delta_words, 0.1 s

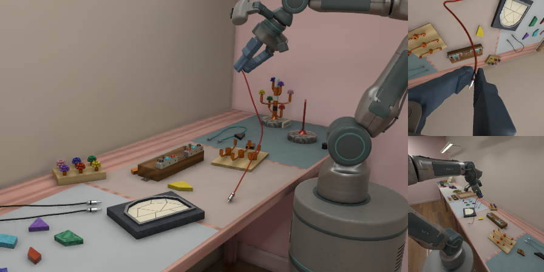R 115 230 1468, -57 81 13, -73 -44 -52, 8. Base. Camera 604, 1 29 96, 100 -3 0

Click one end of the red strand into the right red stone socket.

R left 5 down 48 away 38 tipaway 5 ccw 3 tipright 5 close 2 B500500500
